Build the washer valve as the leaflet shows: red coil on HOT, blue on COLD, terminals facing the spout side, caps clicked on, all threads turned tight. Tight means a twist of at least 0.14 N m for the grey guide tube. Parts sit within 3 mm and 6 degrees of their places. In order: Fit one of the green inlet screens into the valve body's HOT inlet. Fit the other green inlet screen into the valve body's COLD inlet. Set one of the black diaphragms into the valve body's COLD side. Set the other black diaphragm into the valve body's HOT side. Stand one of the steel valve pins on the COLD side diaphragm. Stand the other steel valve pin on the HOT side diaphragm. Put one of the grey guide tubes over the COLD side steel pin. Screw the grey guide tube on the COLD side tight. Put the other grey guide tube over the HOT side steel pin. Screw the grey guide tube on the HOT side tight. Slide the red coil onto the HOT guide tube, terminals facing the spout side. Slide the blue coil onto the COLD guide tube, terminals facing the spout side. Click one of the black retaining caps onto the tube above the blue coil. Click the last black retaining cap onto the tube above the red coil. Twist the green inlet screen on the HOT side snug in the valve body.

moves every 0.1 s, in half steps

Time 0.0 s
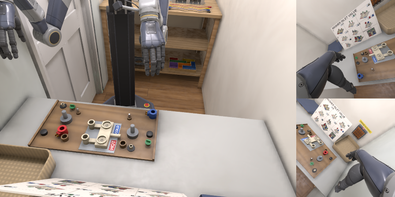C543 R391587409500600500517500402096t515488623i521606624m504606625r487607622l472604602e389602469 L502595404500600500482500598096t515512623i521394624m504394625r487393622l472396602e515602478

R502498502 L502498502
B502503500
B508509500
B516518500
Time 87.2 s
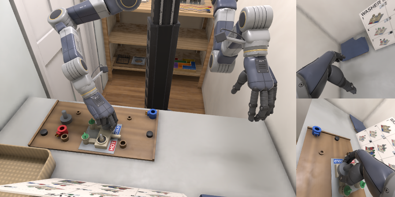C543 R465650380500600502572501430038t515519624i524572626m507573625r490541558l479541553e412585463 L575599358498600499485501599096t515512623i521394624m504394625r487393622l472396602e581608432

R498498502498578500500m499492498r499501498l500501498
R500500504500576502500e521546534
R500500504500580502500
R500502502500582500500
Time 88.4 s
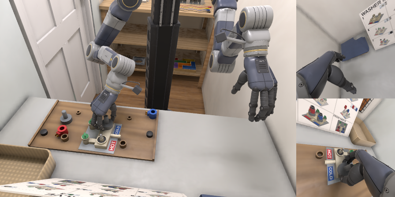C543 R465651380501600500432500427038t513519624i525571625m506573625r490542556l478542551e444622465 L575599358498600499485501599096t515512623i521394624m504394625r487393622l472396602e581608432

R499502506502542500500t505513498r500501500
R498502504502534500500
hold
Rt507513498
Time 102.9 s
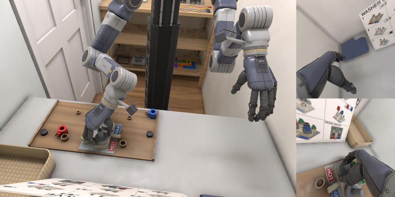C543 R462649362500600500416500446038t516519624i524573625m506572625r490543556l478542551e445617443 L574599358498600499485501599096t515512623i521394624m504394625r487393622l472396602e581608432

R502500502500504500500
hold
Rt501513498i500493499m499494499
Rt500506499i500497499m500497499
Rt500499500i499500500m501500500
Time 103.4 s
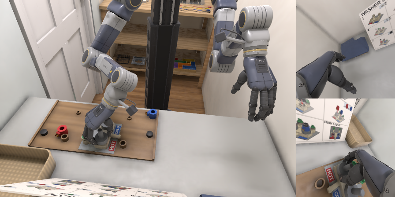C543 R463649362500600500416500446039t515518624i525573625m506572625r490543556l478542551e446617442 L574599358498600499485501599096t515512623i521394624m504394625r487393622l472396602e581608432

R502500502500498500500t500498500i499502500m501502500
Rt501497500i500503500m500503500
R502498504500484500500t501497500i500504500m500504500
R502498502500462500500t500495500i500506500m500508500r500498502l500499502
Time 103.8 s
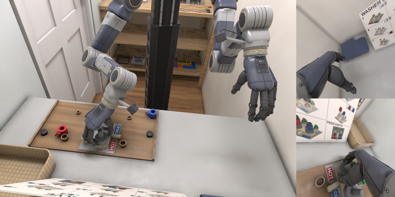C543 R463650362500600501421500438047t516515624i524577625m506576625r490543556l478542551e445618444 L575599358498600499485501599096t515512623i521394624m504394625r487393622l472396602e581608432

R502496502500434500500i500505500r500499504l501498503e468498547
R500496502500412500500m500504500r501497505l501498505
R500496502498400500500r500499506l500499503e445476559
R502496502498396498500r500500504l500500502
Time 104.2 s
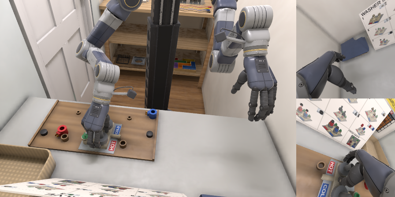C543 R463650362500600501467501406055t516512624i524581625m506582625r490540561l478539556e436615455 L574598358498600498485501599096t515512623i521394624m504394625r487393622l472396602e581608432

R500496502498398498500r500501503l500500502
R500496502498402500500r500500502
R500496502498406500500r500500502l501500502
R500496500498408498500
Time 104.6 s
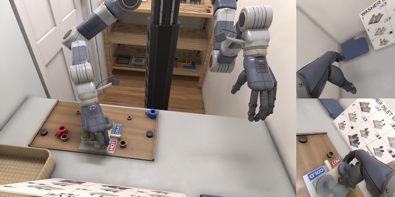C543 R463650362499600501547501412055t516511624i524581625m506582625r490541565l479539558e424604458 L574599358498600499485501599096t515512623i521394624m504394625r487393622l472396602e581608432

R500498500500408498500r500500501l500500502
R500496500500404498500l500500501
R502496502500402498500
R502496502498398500500
